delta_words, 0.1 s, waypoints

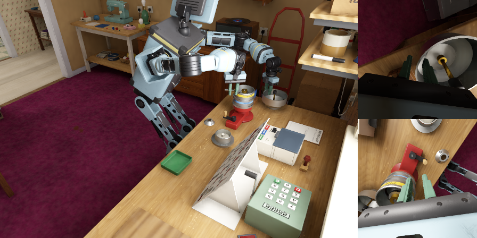R 282 718 1252, -1 100 0, -100 -1 -5, 24. L 570 858 1495, 0 100 0, 35 0 -94, 26. Base. Camera 1687, -2 58 81, 100 3 0

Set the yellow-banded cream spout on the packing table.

R right 26 up 16 away 62 cw 2 L right 0 tipaway 0 B500500500
